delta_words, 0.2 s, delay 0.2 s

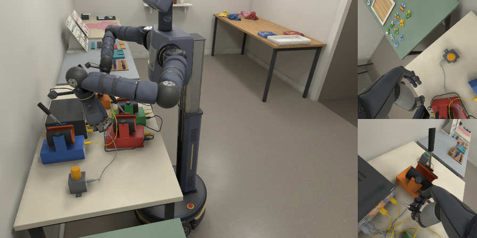R -461 747 1518, -4 95 -30, -41 26 87, 10, tips 15 33 124, 24 58 125, 6 59 124, -10 43 56, -22 42 51. L -302 578 907, 2 74 67, -39 -61 69, 29, tips 15 -25 124, 23 -68 126, 6 -69 125, -10 -40 66, -22 -39 59. Base. Camera 1711, 2 52 85, 100 -4 0

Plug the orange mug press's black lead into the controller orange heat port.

R right 0 tipaway 0 close 10t504521492i498489496m499492496r500500500l501500500 L tipaway 0 open 1t499501500i500499500m500500500r500500500l501500499 B500500500
